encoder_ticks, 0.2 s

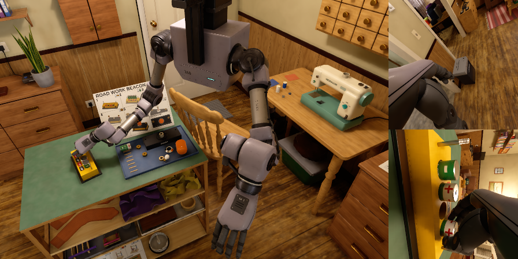R joints -2 21 76 -37 -39 13, 466 -550 65, 2 -75 -66, 100 1 1, 31, tips 15 24 124, 23 70 125, 5 70 125, -12 43 55, -28 40 51. L joints 41 28 99 29 -102 4, 592 425 394, 0 0 -100, -100 0 0, 96, tips 15 12 123, 26 -105 124, 5 -106 125, -16 -106 122, -40 -102 103. Torso joints 659. Base. Camera 917 576 1050, -61 -46 -65, -56 82 -5
2023,2284,2918,1630,1603,2191,31,15,24,124,23,70,125,5,70,125,-12,43,55,-28,40,51,2510,2371,3177,2377,891,2099,96,15,12,123,26,-105,124,5,-106,125,-16,-106,122,-40,-102,103,659,0,0,2048

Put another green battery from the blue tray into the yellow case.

2016,2300,2988,1706,1551,2119,40,15,18,124,23,75,125,5,76,125,-12,42,58,-28,39,53,2511,2370,3177,2377,891,2099,96,15,12,123,26,-105,124,5,-106,125,-16,-106,122,-40,-102,103,659,0,0,2048
